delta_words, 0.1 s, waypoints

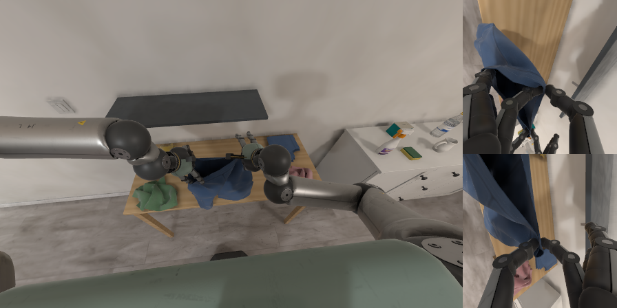R 47 475 366, -24 74 63, -1 -65 76, 0, tips 0 -10 146, 23 78 145, 0 6 148, -23 87 142. L -148 474 343, 14 78 60, -18 -58 80, 0, tips 0 16 145, 23 -77 146, 0 0 145, -23 -87 142. Base. Head -6 52. Camera 880, 0 78 62, 100 0 0

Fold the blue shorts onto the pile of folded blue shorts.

R left 2 down 4 away 12 tipaway 0t500528482i500501500m500458469r500501498 L left 2 down 4 away 12 tipaway 0t500475487i500498499m500532476r500498498 B502500500 E505496
